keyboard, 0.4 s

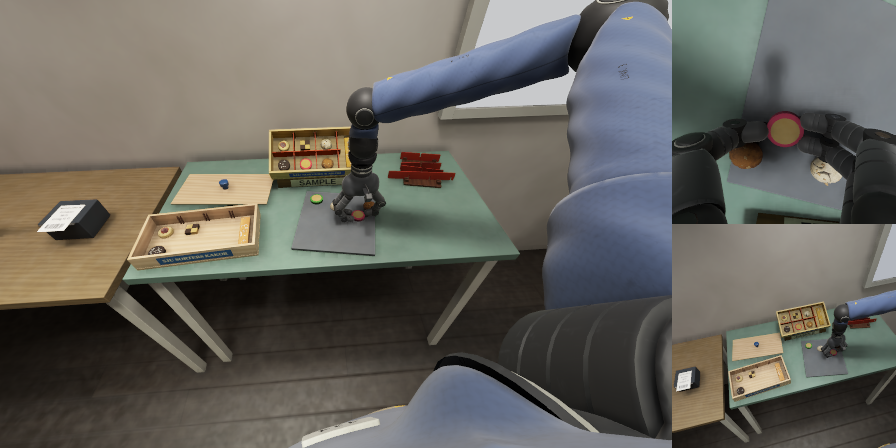R 73 619 629, 1 100 0, -99 1 -16, 35, tips 0 -30 158, 15 28 160, -15 27 160. Base. Camera 631, 0 72 69, 100 0 0

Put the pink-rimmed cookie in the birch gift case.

> a2 r46 s1 x15
